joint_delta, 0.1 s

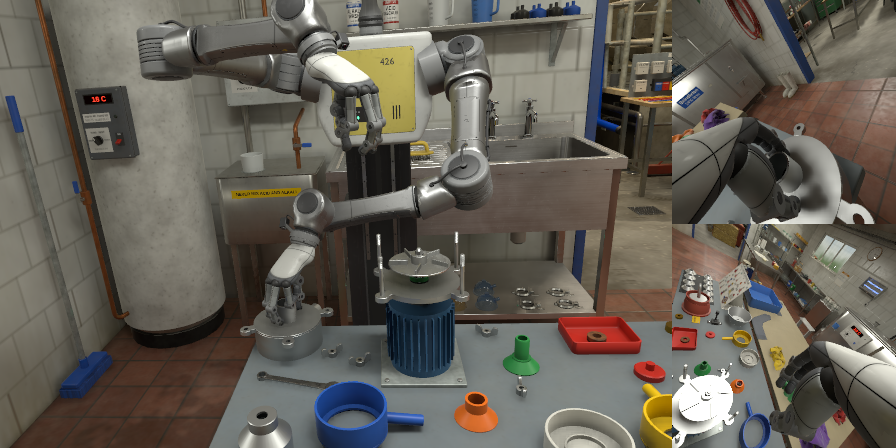R joints 89 50 -70 110 77 -62 39, 654 -14 462, 0 0 -100, 71 71 0, 33, tips 15 26 134, 26 75 135, 7 75 135, -11 44 71. L joints 54 6 -90 90 15 -70 81, 511 -198 78, 0 0 -100, -89 46 0, 53, tips 13 -16 134, 25 -85 135, 7 -86 135, -11 -43 72. Torso joints 823. Base. Camera 1456 42 602, -94 -12 -32, -10 99 -7

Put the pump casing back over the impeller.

R500500500500500500500501t500500500i500500500m500500501r500500500 L499500500499499501500498t500498500i500502500m500502500r500500500 B500500500
